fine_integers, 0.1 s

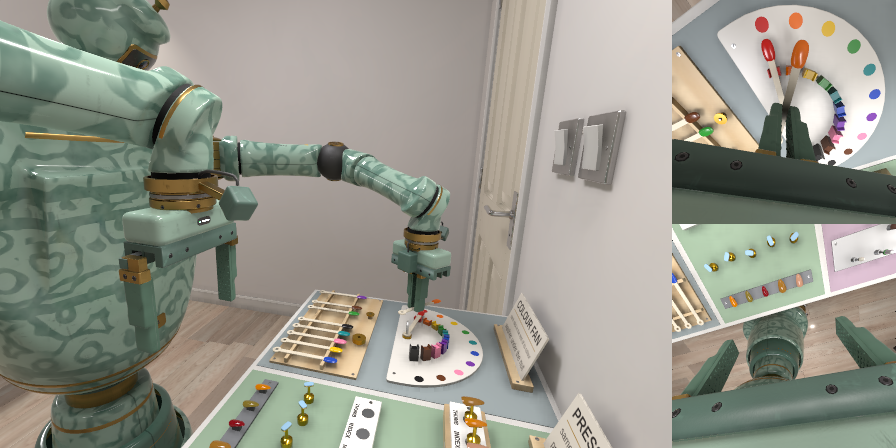R 385 -141 180, 0 0 -100, 0 -100 0, 110. L 596 233 57, -1 0 -100, 80 -60 0, 7. Base. Camera 653 -420 366, -32 92 -23, 94 34 2
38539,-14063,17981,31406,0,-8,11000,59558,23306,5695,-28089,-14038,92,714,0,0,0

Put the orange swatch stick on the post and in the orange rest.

38526,-14072,17980,31414,0,-8,11000,60228,23123,5231,-26902,-16199,102,615,-10,8,0
